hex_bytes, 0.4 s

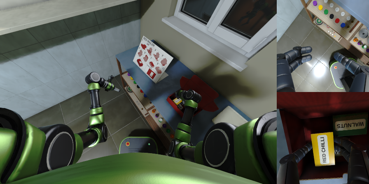R 370 801 386, 19 97 12, 54 0 -84, 52, tips 0 -35 145, 12 34 147, -12 35 147. L -212 725 452, 10 93 36, 92 6 -39, 52, tips 0 36 133, 12 -34 134, -12 -34 134. Base. Camera 856, 0 87 50, 100 0 0

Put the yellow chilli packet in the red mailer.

8888A65957F684283A6BC80075980480088C80280088C80380080080080080080095D800800800800800800800800800800800800
